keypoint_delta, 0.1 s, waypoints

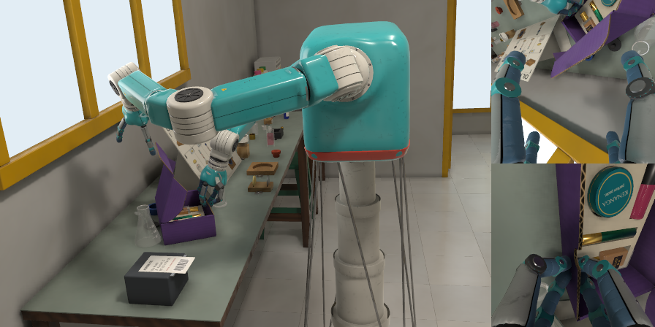R -175 634 1570, -36 93 8, -77 -34 53, 4, tips 0 -11 121, 6 0 123, 0 7 123, -11 0 122. L -302 354 1434, -2 75 66, 30 64 -71, 126, tips 0 73 123, 73 0 123, 0 -73 123, -73 0 123. Base. Camera 685, -3 31 95, 100 8 0

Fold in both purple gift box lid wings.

R508498490498500500504503495t500509495i478501484m499479485r521502486 L501499500499501500499501500t500501500i500500500m500500500r500500500 B499500500
